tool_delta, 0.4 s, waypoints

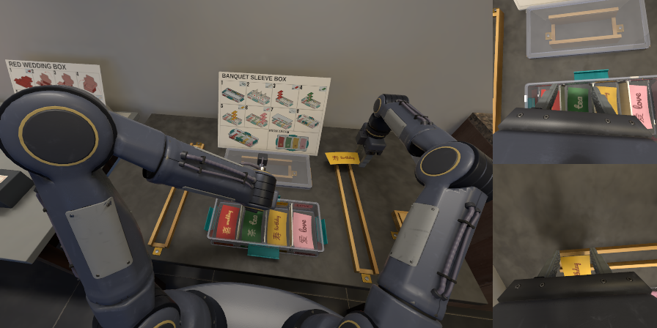R 424 586 539, 2 100 2, -13 2 -99, 58. L 25 562 351, 1 88 48, 96 12 -25, 66. Base. Camera 654, 0 76 65, 100 0 0

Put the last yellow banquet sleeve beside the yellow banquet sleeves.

R423565436513509455495 L539449524486490545460 B500500500
